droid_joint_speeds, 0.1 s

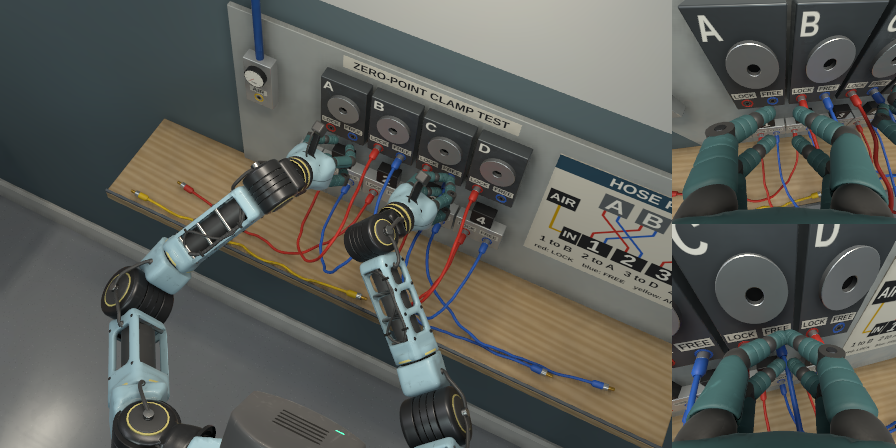R joints 69 -20 -41 53 -25 -78 148, 711 34 294, 90 -23 -36, -25 -97 -1, 0, tips 19 -3 130, 19 6 133, -19 11 134, -19 -6 132. L joints 66 41 -38 97 44 -75 118, 672 224 324, 84 -13 -53, -15 -99 0, 17, tips 19 17 131, 19 -16 131, -19 -17 131, -19 17 131. Torso joints 710. Base. Camera -162 -157 1559, 48 22 -85, 44 -90 2

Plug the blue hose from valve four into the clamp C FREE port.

[0.02, -0.01, 0.01, -0.06, 0.00, 0.03, 0.01, 1.00, 0.000, -0.139, 0.055, 0.000, 0.199, 0.099, 0.000, 0.191, 0.095, 0.000, -0.191, 0.095, 0.00, 0.00, 0.00, -0.01, 0.00, 0.00, 0.00, 0.85, 0.000, 0.000, 0.000, 0.000, 0.000, 0.000, 0.000, 0.000, 0.000, 0.000, 0.000, 0.000, 0.000, 0.000, 0.000, 0.00]
